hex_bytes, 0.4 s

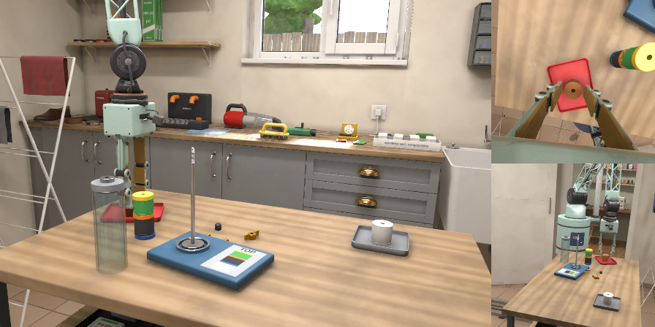R -287 314 1019, 0 100 0, -26 0 -97, 59. Base. Camera 1220, 1 21 98, 100 -3 0

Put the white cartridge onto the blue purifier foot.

8D47F97E3800800800920800800800
